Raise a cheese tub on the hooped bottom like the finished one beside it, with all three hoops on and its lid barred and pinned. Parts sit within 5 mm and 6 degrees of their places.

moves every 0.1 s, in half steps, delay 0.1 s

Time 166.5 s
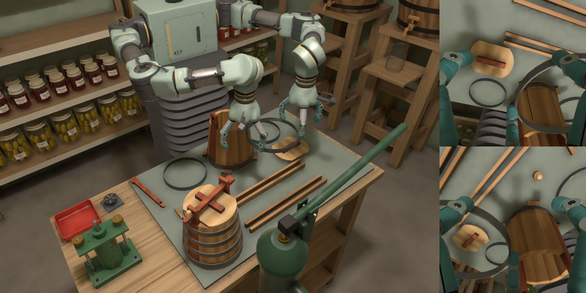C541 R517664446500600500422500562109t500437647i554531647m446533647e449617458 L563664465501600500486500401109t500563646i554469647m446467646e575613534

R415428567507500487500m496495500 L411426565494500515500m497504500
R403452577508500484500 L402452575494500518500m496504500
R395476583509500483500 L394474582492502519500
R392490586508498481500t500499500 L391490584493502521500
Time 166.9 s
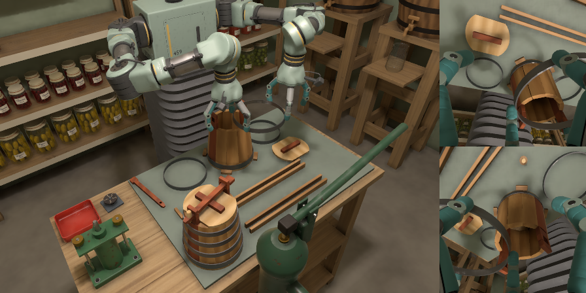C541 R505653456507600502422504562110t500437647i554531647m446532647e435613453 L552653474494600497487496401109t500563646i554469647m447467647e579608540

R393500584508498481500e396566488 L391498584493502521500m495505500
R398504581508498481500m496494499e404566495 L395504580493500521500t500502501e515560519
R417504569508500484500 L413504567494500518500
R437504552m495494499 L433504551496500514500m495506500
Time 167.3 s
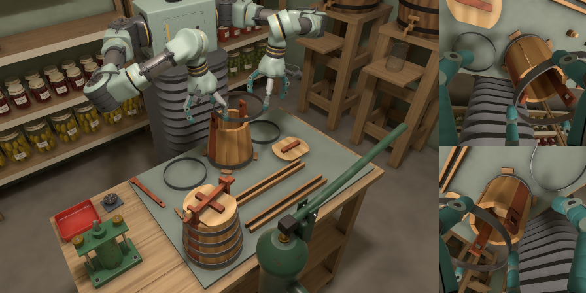C541 R489653468516598506422509562110t500437647i554531647m446532647e418622450 L536653486485599493487491401110t500563647i554469647m446467647e583614545

R463502534 L458500531
Lm495507500
R495498509502498499500 L488498507m494507499
Rm495494500 Lt500500499
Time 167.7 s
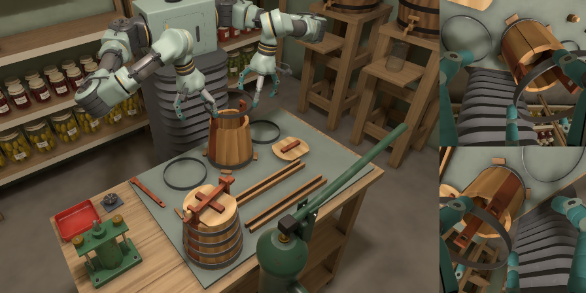C541 R483654472520598507423511563110t500436647i554531647m446532646e411626451 L530654491481598492487490401110t500564647i554469647m447467647e584619546

hold
Rt500501500m495494500
R502498503 L493498501
R502506503 L496506501m494508500
R502518503m495493500 L496518501
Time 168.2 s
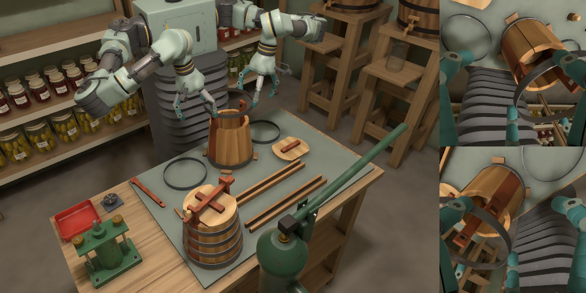C541 R483654473520598508422511562110t500436647i554531647m446532646e410627451 L530654492480598492487490401110t500564646i554469647m446467646e584620547

R502542503 L497542500t500499500
R502568503502500499500t500501500m494493500 L497568500
R502594503504500502500 L497594500502500503500m494508499
R502610503505500503500 L497612500504500505500
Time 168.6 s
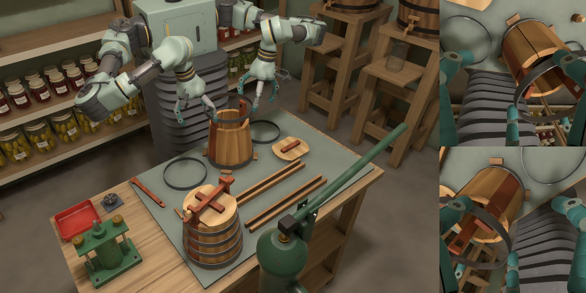C541 R483663472520598509422510562110t500436646i554531647m446532647e409632452 L530663491480598493487490401110t500564646i554469647m446468647e584625548

R502618503507500505500t500502500 L497622500508498507500
R502622503507500505500 L498628501508498507500e489588512
R504620505508500504500 L497626502508498507500m494509500e486586511
R504616505507500505500 L496620501507500505500t500498501e483582511
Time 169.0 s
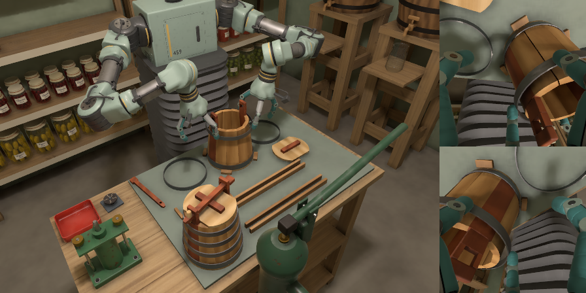C541 R483678472517598512422506562110t500437646i554531647m445531647e407640453 L530679491477597496487493401110t500564646i554469647m446468646e584634549

R504598505505500503500 L496602501505500503500
R502580503 L496582501
R502558503m495494499 L496560501501498502500
R502542503 L496542501
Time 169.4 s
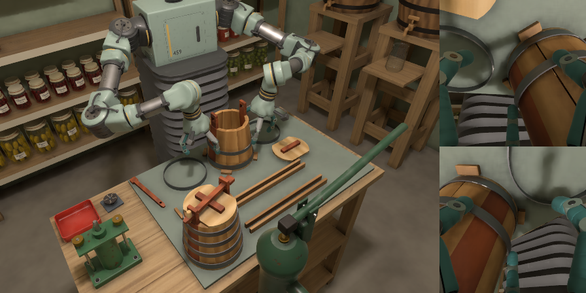C541 R483694472515598515422502562110t500437646i554531647m445531647e406651457 L530695492475597500487496401110t500564647i554469647m445469647e582646551

R504528505500502500500 L494526499t500497500m494508499
R502516506 L496516501
R502508506t500503501
R498504504 L497504502
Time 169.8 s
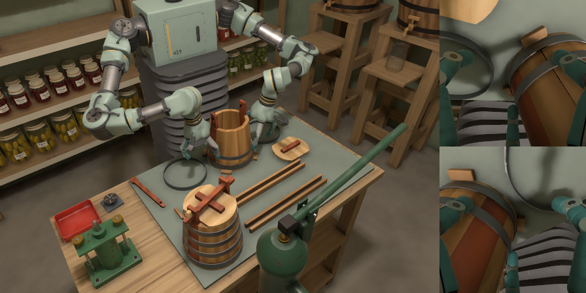C541 R483698472515598515422502563110t500436646i554531647m446531647e405653458 L530699492475597499487496401110t500564647i554469647m445469647e581648552

R484502502 L507502512t500497500m495508499
R468500502e471508505 L520500522
R467500500m496495500 L523500523m496506499
R476498501500500500500m498497500 Lt500499500m497505500
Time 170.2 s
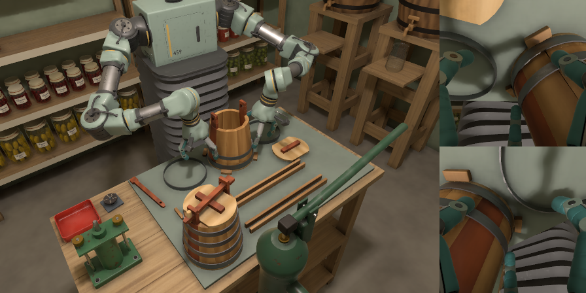C541 R481698472515598515422502563109t500439647i554531647m441526646e404653458 L532699493475597499487496401109t500561647i554469647m441475646e582648553

Rt500499500m503504501 Lt500501500m503495501
Rt500498499m505506500 Lt500502500m505493501
Lm505493501
Lm503496500
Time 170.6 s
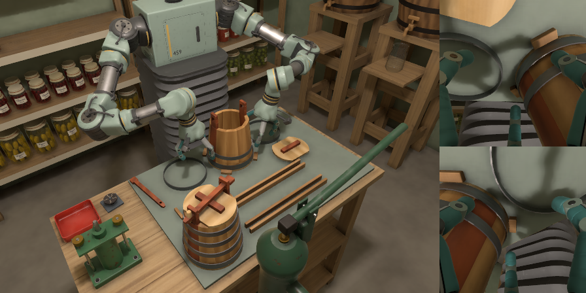C541 R479698472515598516422502563109t500437647i554531647m445530646e401654459 L533699494475597499488496401110t500562647i554469647m444470647e583648556

hold
hold
hold
R500498500 L501498502
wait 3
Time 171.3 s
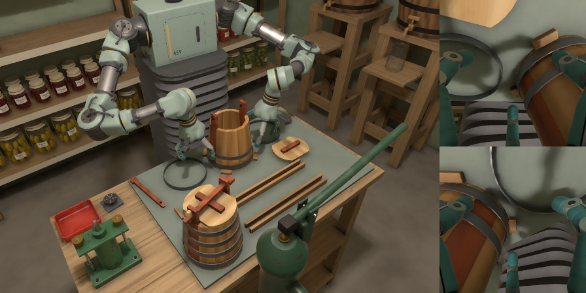C541 R478698472515598516422502563110t500437646i554531647m446531646e401654459 L534699494475597499488496401109t500563647i554469647m445469647e583648556

hold
R498490501 L500482503
R496482498500498500500 L502464503
R493474495497494500500 L501428504502496499500
R491468492497490500500 L498398504504490499500
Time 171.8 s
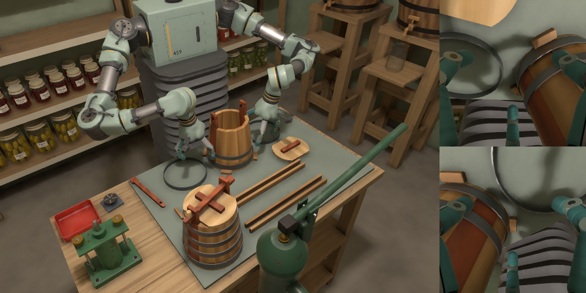C541 R478697472515598515422502562110t500437646i554531647m446531646e401653458 L534696495475597499488496401109t500563647i554469647m445469647e584646556

R489466486494484499500 L490374503506480498500
R488464479494476499500 L480360501508474497500
R486470470492468499500 L469356499508468494500
R489478463490460497500 L459354497509464493500
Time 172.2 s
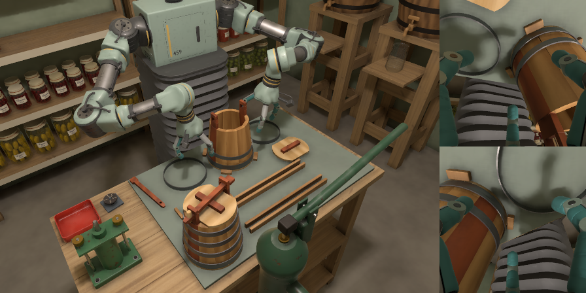C541 R477692469514598514416504553110t500437646i554531647m446531646e400648456 L532676494477597499500499400109t500563647i554469647m445468647e585635551

R488488459488454497500 L445362495511460491500
R488494453488450497500 L428372493511456491500e455428421
R488500453486446498500 L407392489511456491500
R489504450487444500500 L388414487509456493500
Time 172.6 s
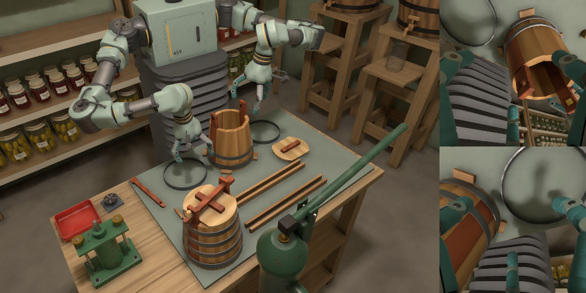C541 R475691462512599511405508531110t500437646i554531647m446531646e398642455 L523657493481598500521504402109t500563647i554469647m445468647e580623540

R490508452487444500500 L371442485509456493500
R491510451487444500500 L360464484509458493500
R491510451487444500500 L354482483508458491500
R491508453487446500500 L351494483507460492500
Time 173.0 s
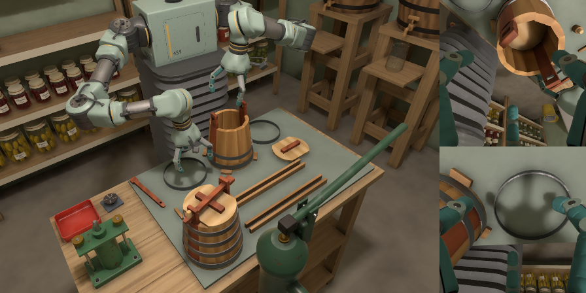C541 R474692455509599508401509505110t500437646i554531647m446531646e398639454 L506650491485599501540507409109t500563647i554469647m445468647e570619529

R490508455488448502500 L351504483507458492500
R491508456488450502500 L355516482505458493500
R492508458490452503500 L365540484507456492500e382516438
R494508457490454503500 L379564486504454492500e396524452
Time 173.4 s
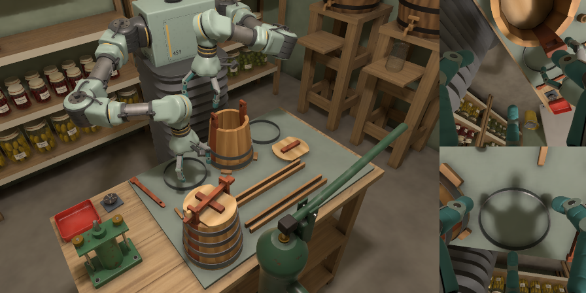C541 R472694447507600505403508477110t500437646i554531647m446531646e398636453 L484651488489599502559508420109t500563647i554469647m445468647e551618515

R495508458491456505500 L403592490504454492500
R495508458491460505500 L424612494504454492500
R493510459491462505500 L443628496504456492500e444572488
R495516461491466505500 L458638498504458492500
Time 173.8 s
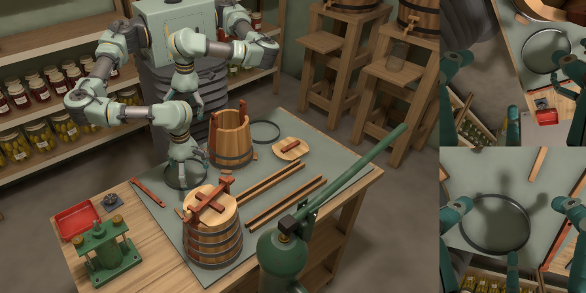C541 R471696441504600501411504455110t500437646i554531647m446531646e399634452 L469665486494600503577507437109t500563647i554469647m445468647e536624509

R494522464492470503500 L465642497501460492500e463574501
R494530467494476505500 L469644499501462492500e464578506
R494532474495482504500 L473640501499468493500e467568506
R497532480495486504500 L478632502501474494500e473568511
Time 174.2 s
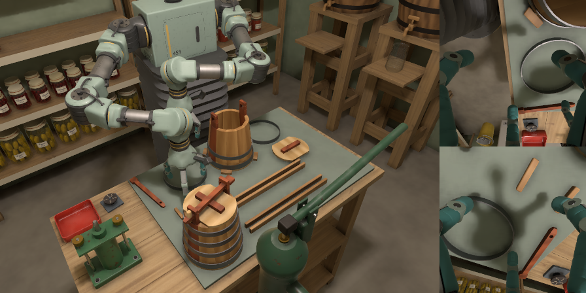C541 R470700434502600498419501442110t500437646i554531647m446531646e400633452 L463686485498600504589504454109t500563647i554469647m445468647e530635508

R497528487 L487610503499482496500
R498524491498494501500 L492582503500488497500
R499516496 L497548502
hold
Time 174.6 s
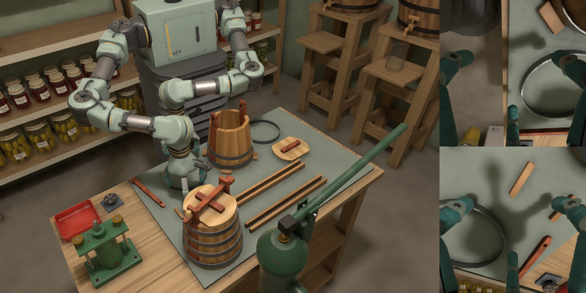C541 R469704432501600497422499438110t500437646i554531647m446531646e402634452 L461703485500600504593502463109t500563647i554469647m445468647e526644510

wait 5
L502498503
R502496503
hold
hold
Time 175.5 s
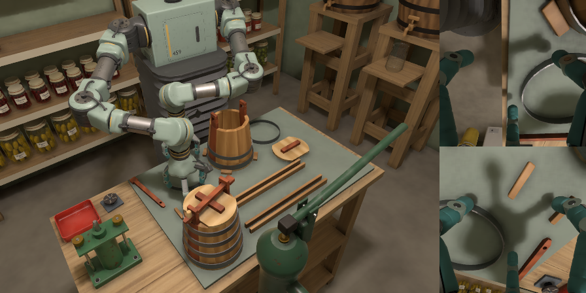C541 R469705432501600497422499437110t500437646i554531647m446531646e402635453 L461705485500600504593502464109t500563647i554469647m445468647e525646511

hold
R500502503497500500500 L501504502498500501500
R499508506 L501510502
R498520507 L502522499
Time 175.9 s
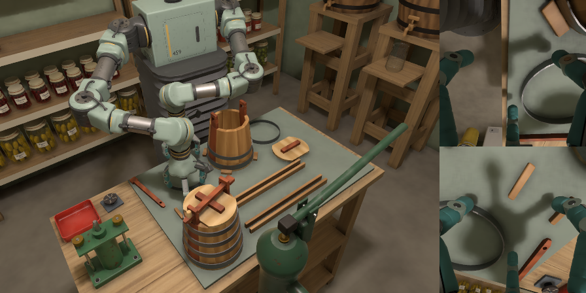C541 R470706431501600497422499437110t500437646i554531647m446531646e402635453 L461706485500600504593502464109t500563647i554469647m445468647e525647511

R499526508498498501500 L502528499
R499526511 L502526496
R500518513 L502520493
R500510516 L503510490
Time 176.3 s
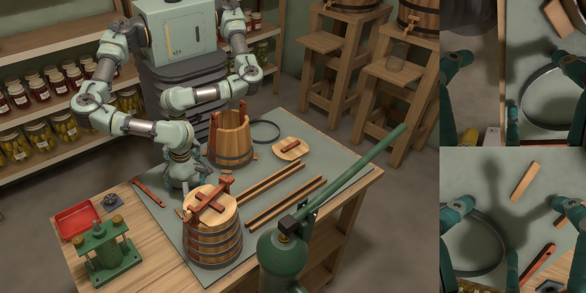C541 R469710432501600496422498437110t500437646i554531647m446531646e402637453 L461710484499600503593502464109t500563647i554469647m445468647e525649511

R499502518 L503504488
R498494517 L503494488
R498486514 L503486490
R499468511 L503468495
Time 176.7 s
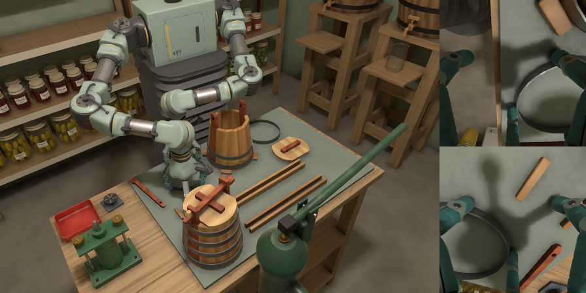C541 R469710434501600496423498437109t500437646i554531647m446532646e402638453 L461711482499600504593502464109t500563647i554469647m446468647e525650512

R500448510e499482496 L503448498
R503422510 L506420501497500500500t500501500m499502500
R507398512503500500500m498498501 L510398503
R508380514 L511378504496500501500t500502500m498503500
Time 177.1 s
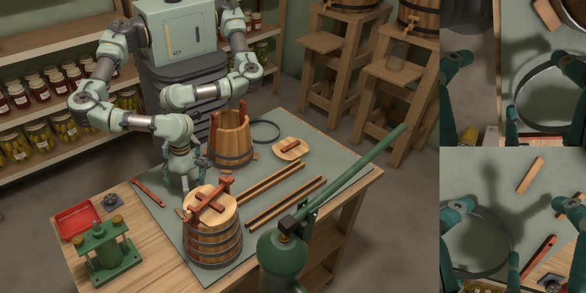C541 R469703435501600495422498437109t500438646i554531647m447533646e401636453 L462704482499600504593502464109t500562647i554469647m447466647e525646510

R511368514t500498501 L512368506m498504500
R511362514504500502500m498497500 L512362506
R511360514m498496500 L513360507497500500500m497504500
R512358516 L513358507496500498500m497505500
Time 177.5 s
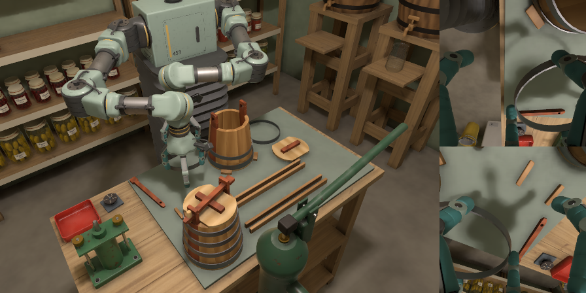C541 R471685436500600496422498437109t500437647i554531647m447533647e401625451 L463685482499600502593502464109t500563647i554469647m447467647e528634508

R514360517506498501500t500499499 L515358509
R521362519t500499499m497496499 L523362513494500499500m496505500
R528370526508500501500 L533370520492502499500m496505500e526414507
R550388537510502503500m496496499 L554388529489502499500m496506500
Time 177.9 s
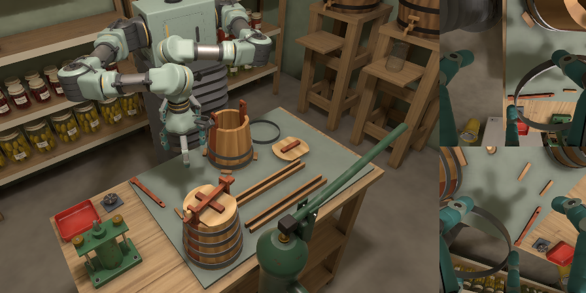C541 R473662437500600498422499437109t500437647i554531647m447532647e404610451 L466662484500600500593501464110t500563647i554469647m446467647e531616507

R568410548514502502500 L574412541486502498500
R588442560518502504500m496496500 L593442554483502498500
R601468566520502502500e611494504 L608468562482504496500
R608490572521504504500 L616490566480504498500
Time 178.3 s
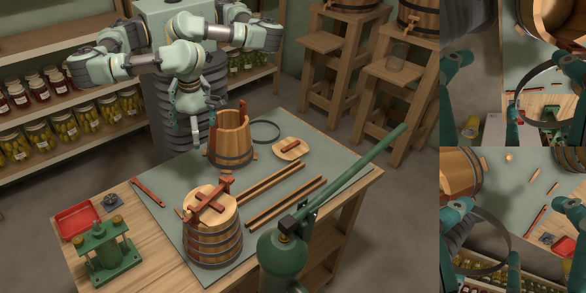C541 R484652444499600505421503439110t500437647i554531647m446532647e416603451 L478652491500600493593497463110t500563647i554469647m446468647e543609512

R610504574521504504500m495495500 L620504568480504498500t500501499
R608510572520504502500 L617512568480504498500m496506499
R603512572520504502500 L611512565480504498500
R586510560517502502500 L591510553483502498500
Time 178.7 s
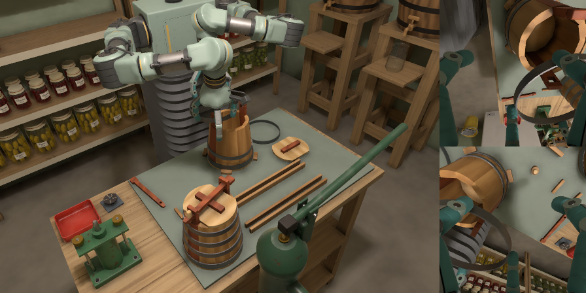C541 R499652452498599514420507441110t500436646i554531647m446532647e429605453 L493653500501599485592493461110t500563646i554469647m446468647e557610519

R564508549m496495499 L568506541488502497500m495507500
R539504533508500501500 L541502523
L520500509496500498500
Rt500501500 Lt500500501m495507500
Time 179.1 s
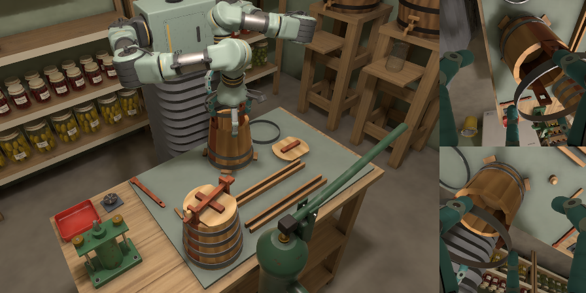C541 R509654458497598520419510442110t500436646i554531647m446532646e441606455 L504654506501598479591490460110t500564646i554469647m446468646e570612529

Rm495495500
hold
hold
R500504510 L502504499
R499514508 L500514500
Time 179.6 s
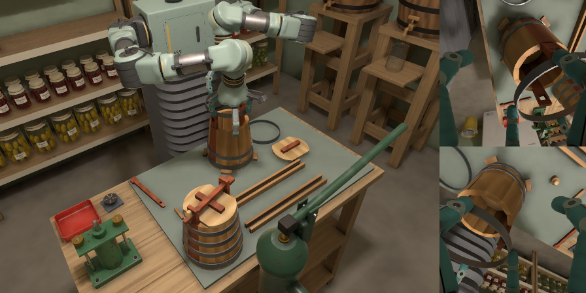C541 R509654458497598520419510442110t500436646i554531647m445532646e441606456 L504654506502598479591490460110t500564647i554469647m446468647e570612529

R499538506503500500500t500501501 L500534500t500499500m495508500
R498560504504500502500 L500552500501498502500
R498582504507500502500 L499572498502498503500
R498598504508500504500t500502500 L500584497507498505500m495507499
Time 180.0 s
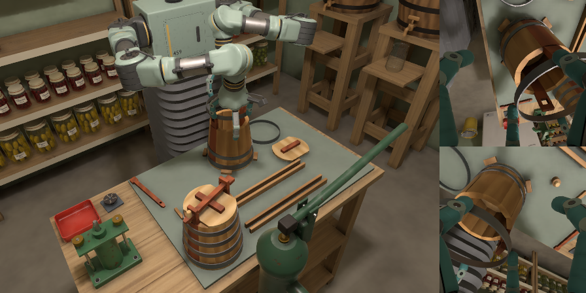C541 R509658458497598521419510442110t500436647i554531647m445532647e441609455 L504658506502598479591490460110t500564647i554469647m445468647e570615530

R499608506509500505500m496495500e517580505 L500592497508498507500
R499612506509500505500 L500594497508498507500
R499606506508500507500t500502500 L502590499507498505500t500498500
R499594506507500505500t500502500m497495500 L502582499504498505500
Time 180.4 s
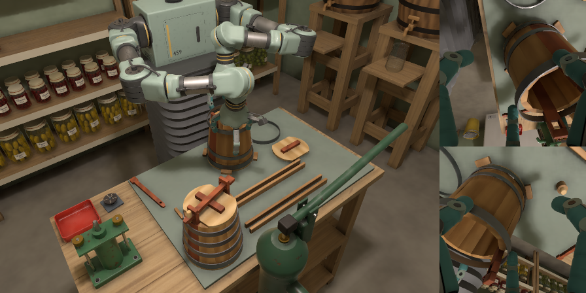C541 R509674458495597525419511443110t500437647i554531647m445531647e443620455 L504672506499599483591494459110t500564647i554469647m445469646e572626531

R498576507505500503500 L500568497502498503500
R498558507 L499554498m496506500
R498542507 L499540498
R498530507 L499528498
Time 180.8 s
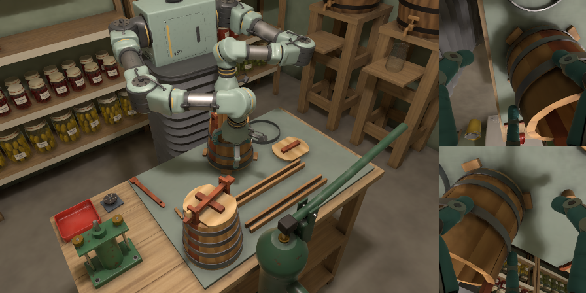C541 R509687458493596528419510443110t500437647i554531647m445531647e444628456 L504683506497599486591497459110t500563647i554469647m445469646e572635534

R498518507t500502500m498496500 L499518498
R498510507 L500510497
Lm497505500e499516506
R498504504 L500502500
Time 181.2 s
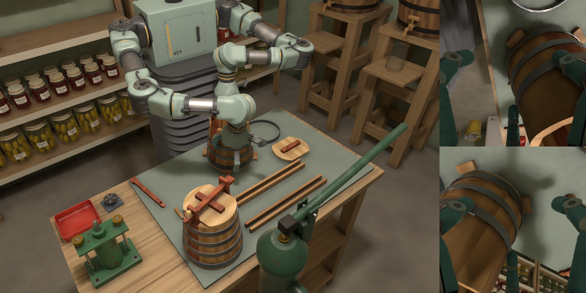C541 R509690458493596528419511443110t500437647i554531647m445531647e445630457 L504687506497599486591497459110t500563647i554469647m445469647e572638535

R497502490 L494500515
R496502475 L490500529m497505500
R494500474m499496500 L491500530
Rt500499500m501499500 L493498523t500501500m500501500
